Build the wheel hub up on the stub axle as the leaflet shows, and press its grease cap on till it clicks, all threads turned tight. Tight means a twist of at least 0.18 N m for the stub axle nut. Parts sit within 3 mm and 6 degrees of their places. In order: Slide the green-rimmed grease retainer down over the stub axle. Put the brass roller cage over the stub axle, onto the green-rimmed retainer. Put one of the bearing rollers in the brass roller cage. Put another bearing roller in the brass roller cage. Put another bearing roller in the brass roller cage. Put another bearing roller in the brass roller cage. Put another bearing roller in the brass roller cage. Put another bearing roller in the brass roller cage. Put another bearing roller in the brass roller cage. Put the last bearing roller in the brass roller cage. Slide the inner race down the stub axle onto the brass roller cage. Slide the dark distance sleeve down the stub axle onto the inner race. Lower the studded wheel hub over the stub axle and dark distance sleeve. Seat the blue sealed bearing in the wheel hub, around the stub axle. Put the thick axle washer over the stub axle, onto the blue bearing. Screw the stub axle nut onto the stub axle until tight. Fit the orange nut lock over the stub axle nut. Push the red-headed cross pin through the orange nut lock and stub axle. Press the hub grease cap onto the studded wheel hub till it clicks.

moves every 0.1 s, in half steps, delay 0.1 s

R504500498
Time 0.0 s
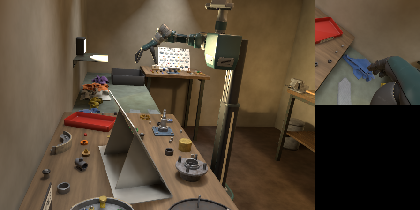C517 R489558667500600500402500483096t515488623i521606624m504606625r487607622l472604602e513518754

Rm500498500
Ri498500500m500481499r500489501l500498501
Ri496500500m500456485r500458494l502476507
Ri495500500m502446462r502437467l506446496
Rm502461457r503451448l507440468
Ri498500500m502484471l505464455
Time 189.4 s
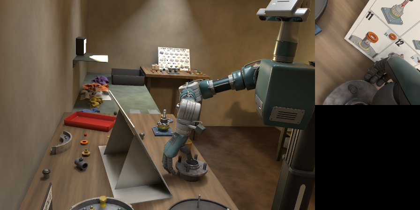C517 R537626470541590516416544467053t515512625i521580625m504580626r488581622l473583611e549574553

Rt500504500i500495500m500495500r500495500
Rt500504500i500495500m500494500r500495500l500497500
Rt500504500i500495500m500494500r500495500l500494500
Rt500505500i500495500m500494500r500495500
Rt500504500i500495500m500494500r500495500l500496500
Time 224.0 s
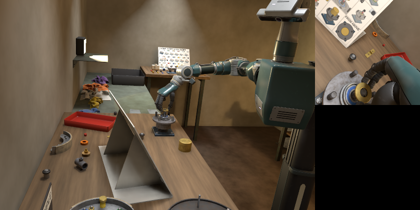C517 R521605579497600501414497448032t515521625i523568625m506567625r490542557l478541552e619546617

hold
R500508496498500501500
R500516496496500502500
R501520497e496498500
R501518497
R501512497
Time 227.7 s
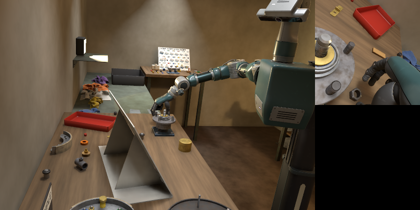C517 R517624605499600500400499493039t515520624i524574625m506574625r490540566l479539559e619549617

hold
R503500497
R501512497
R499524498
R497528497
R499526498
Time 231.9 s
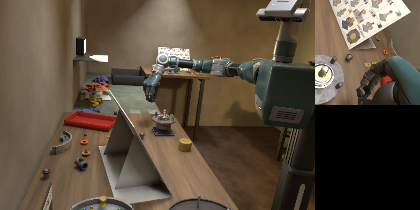C517 R504597591500600499455499411017t515530624i524564625m506561625r489543556l478542551e594549612

R529498467502444499500
R538496467503444501500
R544496467500442500500e489496494
R551494468500442500500
R553496467500444500500t501512497i498492498
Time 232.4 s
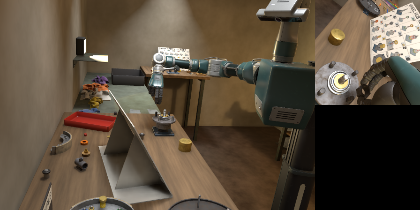C517 R512596584500600499505499400017t516530624i524564625m506561625r489543556l478542551e588549609

R547504472500454500500t501514496m500495498
R537514479501466497500t502516495i498490497m500494497
R521512488501480497500t502513496i499491497m500495498
Rt502510498i499493498m500497499
hold
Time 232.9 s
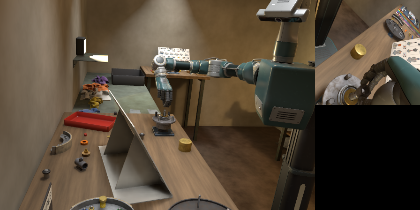C517 R521598579500600499536499407017t515530624i524563625m506561625r489543556l478542551e588550609

Rt501510497
R503500497
R501504497
R501510497503500497500
R499512498
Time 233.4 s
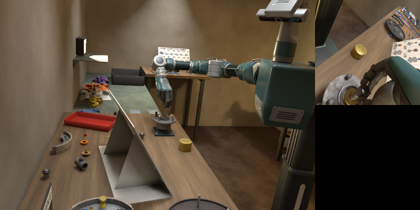C517 R521598579501600499536499407017t515530624i524563625m506561625r489543556l478542551e588550609

R501512497503500497500
R501508497
R502506495
R499506494
R499506494
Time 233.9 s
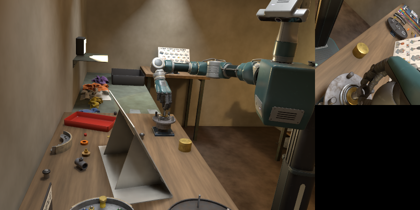C517 R521601578503600501536500407017t515530624i524563625m506561625r489543556l478542551e587551608

R500506496
R503506497
R504504498
hold
hold
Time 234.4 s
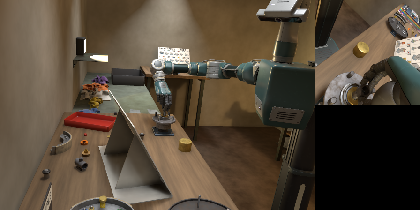C517 R521603578503600501536500407017t515530624i524563625m506561625r489543556l478542551e587552608

hold
R501508497
R502516499
R502520499
R501518497
R503516497
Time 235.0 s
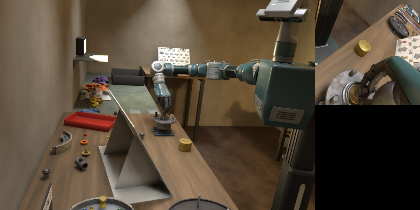C517 R521606578503600501536500407017t515530624i524564625m506561625r489543556l478542551e587553608

R503512497
hold
Rt503511497i499492497
Rt502510498i499493498
hold
R502500499501508502500t502513497i498492498m500496499
R502500499501544502500t503514496i498491497m500495498e537490518
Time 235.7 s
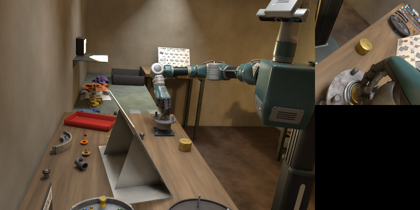C517 R521608578503600501536500407017t515530624i524563625m506561625r489543556l478542551e587554608

R504500498500586500500t503515496i498490497m500494498
R504500500498608501500t503517495i498489497m500494498
R506500499498614501500t504520494i498488496m500493498
R505500498500610500500t505522493i498487496m499492497
R505500498500606500500
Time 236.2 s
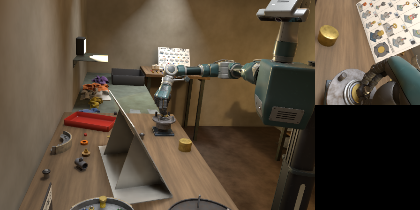C517 R521608579502600499459500409016t514531624i523563625m506560625r489543556l478542551e604551614

R505500496498596501500i498487495
R506500495498586501500i498486495
R506500495500580500500
R506500493500578500500
R506500493500576500500
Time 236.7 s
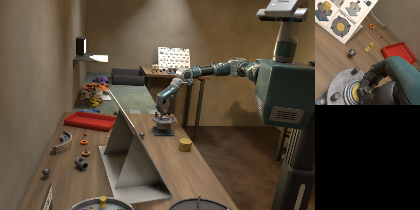C517 R521608579501600498406500465015t513532624i524563625m505560625r489543556l478542551e619547617

R506500493500576500500
R505500491500584500500
R503500492500594500500
R503500492500602500500t507520493e433526488
R502500490500608500500
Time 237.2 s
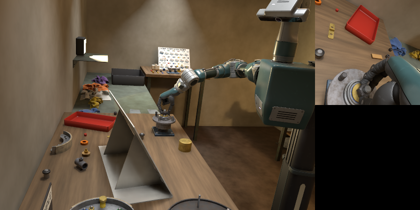C517 R522608579499600498408500538015t513532624i524563625m505560625r489543556l478542551e616549617

R500500491500612500500
R500500491500614500500e393536463
R499500492499612498500e398528458
R499500492499608498500e403508456
R499502492499606498500e408460461
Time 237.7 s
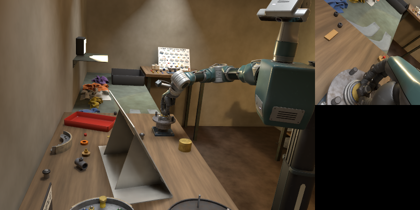C517 R522608578497600499480500598015t514532624i524563625m505560625r489543556l478542551e592557610

R499500492501610497500e413428463
R498498495501594497500t504511497i499491497m500495498e432432467
R498498496502552499500t500501500i500499500m500499500e465460481
R499498498500516500500t500499500i499500500m500501500
Rt500498500i499501500m500501500
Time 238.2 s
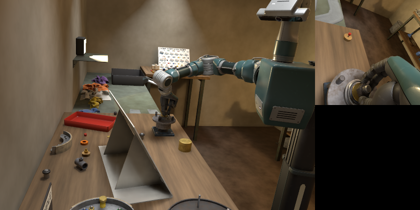C517 R521608578498600502548499588017t513531624i525565626m505561625r489543556l478542551e575545602

Rt501498500i500501500m500502500
R500500496t501497500i500502500m500503500
Rt501493500i500507500m500509500r500499502l500499501
Ri500508499m501510499r500498506l501498505
Ri500504500m501506500r500499504l501499504
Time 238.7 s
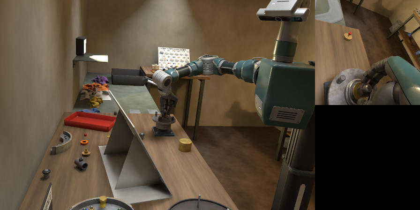C517 R521608578498600502548500588029t514525624i524571626m505568625r490542557l478541551e575545601

Ri500499500m501501500r501497504l501499506
Rr501498504
Rl500499504
Rr500500502l500500502
Rr500500502
hold
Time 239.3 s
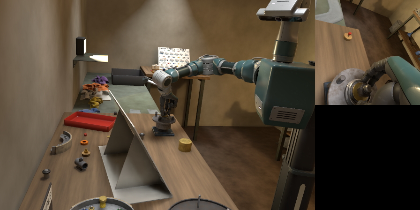C517 R521608578498600502548500588034t514523624i524571626m506571625r491540564l478539559e575545601

R502496499500480500500r499501501e504474505
R501492502498438496500e522458519
R502490504498402496500e547464531
R504494500499388498500e569478541
R504498498500386500500
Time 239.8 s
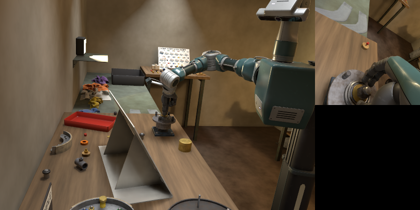C517 R521607578500600500502500600034t514523624i524571626m506571625r490540566l478539560e579539605

R503498497500386500500
R503498497501384502500
R503498497501384502500
R502498499501390502500
R502498499501398502500
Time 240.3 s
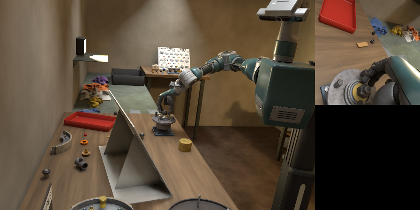C517 R522607578501600500416501554034t514523624i524571626m506571625r490540566l478539560e603538615

R500498500499406503500
R499498498498416501500
R500498500498424501500
R500498500498428501500
R500498500499428503500
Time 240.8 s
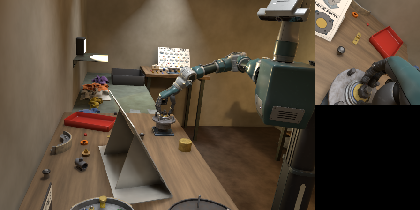C517 R522608579501600500402501480034t514523624i524571626m506571625r490540566l478539560e618539617

R499498498501428502500
R501498497501428502500
R501498497500422500500
R501498497500410500500
R501498497500400500500
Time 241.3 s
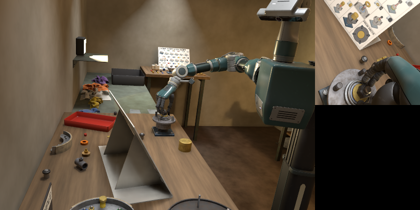C517 R522607579501600501435501424034t514523624i524571626m506571625r490540566l478539560e614540617

R500498496501392502500
R501498497501388502500
R501498497500384500500e396506464
R501500497500384500500t501503500i500496500m500496500
R500498496502384499500t501504500i500495500m500495500
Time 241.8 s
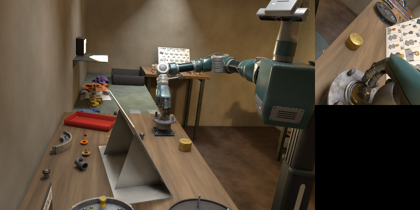C517 R521607579500600500525500403033t514523624i524571626m506571625r490540566l478539560e593542612

R503498497502398499500t500508500i500494500m500492500e424498458
R504498498502438499500t500506500i500494500m500495500
Ri500494500m500495500
Rt500501499i499498499m500499499
Rt501510497i499495498m500495498r500500499l501500498
